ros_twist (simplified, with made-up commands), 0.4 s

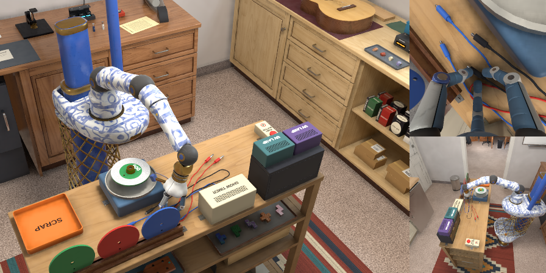R 652 -132 25, -3 -35 -94, -14 93 -35, 21, tips 0 -19 146, 16 9 146, -16 9 147. Base. Camera 1576 -861 1385, -55 53 -64, 67 74 5

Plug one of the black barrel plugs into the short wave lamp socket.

twist: {linear: {x: 0.001, y: -0.005, z: -0.017}, angular: {x: 0.12, y: 0.02, z: 0.00}}
gripper: {position: 0.020}
thumb: {thumb_x: 0.000, thumb_y: 0.000, thumb_z: 0.000}
index: {index_x: 0.000, index_y: 0.000, index_z: 0.000}
middle: {middle_x: 0.000, middle_y: 0.000, middle_z: 0.000}
cmd_vel: {linear: {x: 0.000, y: 0.000}, angular: {z: 0.000}}
